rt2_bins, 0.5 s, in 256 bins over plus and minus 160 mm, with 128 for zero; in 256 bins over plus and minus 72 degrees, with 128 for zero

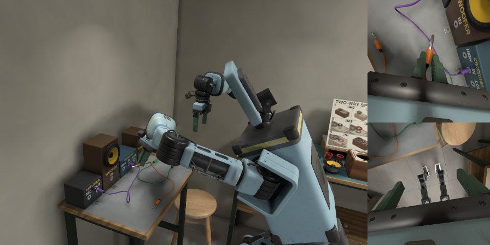R 429 -47 271, 0 0 -100, 0 -100 0, 110. L 611 194 126, 22 41 -89, 89 -46 1, 13. Camera 16 1095 742, 38 -86 -36, -90 -42 6

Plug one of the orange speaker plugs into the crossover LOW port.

0 128 128 128 128 128 128 0 141 88 130 128 128 91 255
